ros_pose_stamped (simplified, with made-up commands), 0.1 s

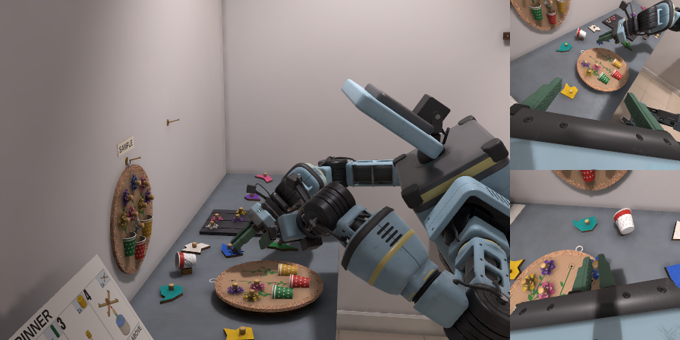R 647 3 891, 69 34 -64, 44 -90 0, 13. L 465 341 1049, 40 -71 -58, -86 -50 1, 110. Base. Camera 352 1472 1506, 16 -95 -26, -99 -16 -1
right_pose: {position: {x: 0.6466, y: 0.0028, z: 0.8915}, orientation: {x: -0.883, y: -0.204, z: -0.413, w: 0.095}}
right_gripper: {position: 0.0128}
left_pose: {position: {x: 0.4649, y: 0.3409, z: 1.0491}, orientation: {x: 0.772, y: -0.442, z: 0.394, w: 0.231}}
left_gripper: {position: 0.1100}
base: {forward: 0.0000, left: 0.0000, turn_left: 0.000}

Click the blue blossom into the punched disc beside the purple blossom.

right_pose: {position: {x: 0.6449, y: 0.0515, z: 0.8825}, orientation: {x: -0.876, y: -0.230, z: -0.410, w: 0.107}}
right_gripper: {position: 0.0126}
left_pose: {position: {x: 0.4651, y: 0.3412, z: 1.0488}, orientation: {x: 0.772, y: -0.442, z: 0.394, w: 0.231}}
base: {forward: 0.0000, left: 0.0002, turn_left: 0.000}
